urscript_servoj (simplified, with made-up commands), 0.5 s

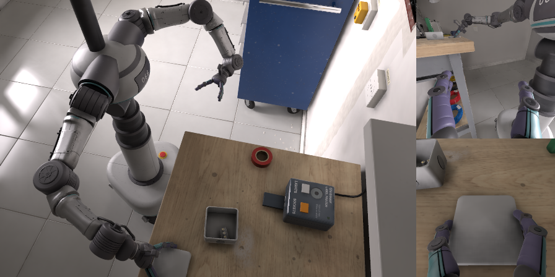R joints 154 94 33 68 107 51 -126, 358 -539 912, 76 0 -65, 5 -100 6, 82, tips 0 -48 95, 8 41 97, -8 49 95. L joints 101 29 29 79 35 -80 -57, 318 72 866, -35 -93 -7, -93 35 -12, 83, tips 0 50 96, 8 -49 97, -8 -49 97. Torso joints 240. Camera 483 -676 1732, -12 54 -84, 97 22 0
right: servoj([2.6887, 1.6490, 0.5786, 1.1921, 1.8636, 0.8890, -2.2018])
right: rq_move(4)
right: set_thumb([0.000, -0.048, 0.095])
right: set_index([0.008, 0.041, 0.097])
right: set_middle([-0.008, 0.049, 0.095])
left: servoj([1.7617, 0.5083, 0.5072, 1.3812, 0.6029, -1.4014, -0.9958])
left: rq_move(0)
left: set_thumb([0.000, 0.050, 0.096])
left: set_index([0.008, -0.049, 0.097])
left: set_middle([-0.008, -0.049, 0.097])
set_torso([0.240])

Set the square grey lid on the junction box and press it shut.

right: servoj([2.6885, 1.6482, 0.5775, 1.1911, 1.8654, 0.8883, -2.2027])
right: rq_move(52)
right: set_thumb([0.000, -0.042, 0.099])
right: set_index([0.008, 0.035, 0.098])
right: set_middle([-0.008, 0.037, 0.098])
